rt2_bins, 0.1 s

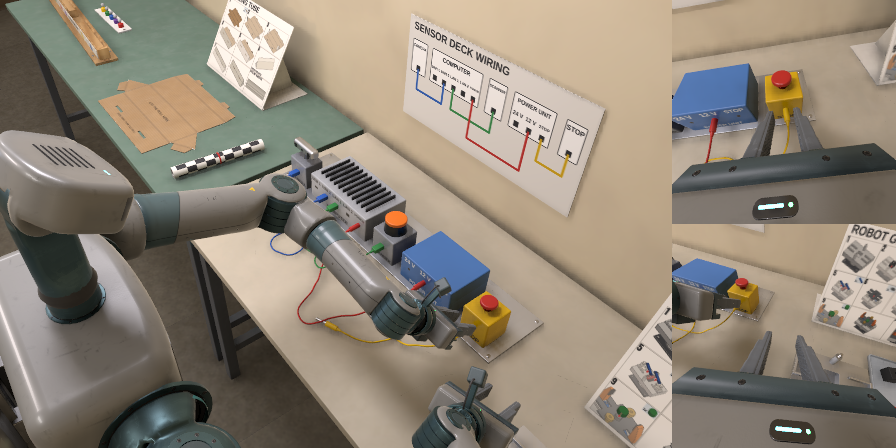R 605 -271 158, 78 17 -60, 21 -98 0, 45. L 720 -73 86, 76 -1 -65, 0 -100 1, 36. Base. Camera 46 -562 1100, 42 60 -68, 81 -58 -1

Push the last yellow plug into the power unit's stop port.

0 126 141 126 130 126 143 166 122 143 134 128 128 128 178 128 128 128
